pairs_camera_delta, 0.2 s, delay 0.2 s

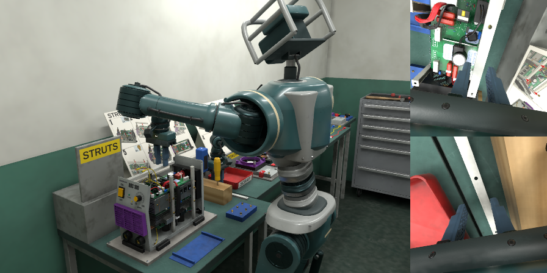R 59 221 1650, 2 97 26, -68 20 -71, 39. L -162 96 1316, 2 96 27, -81 -14 57, 26. Base. Camera 1480, -2 -97 -26

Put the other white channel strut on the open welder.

R: position x=+0 y=+0 z=+0 | L: position x=+2 y=-40 z=-36 rotation rx=-0.1 ry=+0.0 rz=+0.0 | base forward=+0 left=+0 turn_left=+0.0
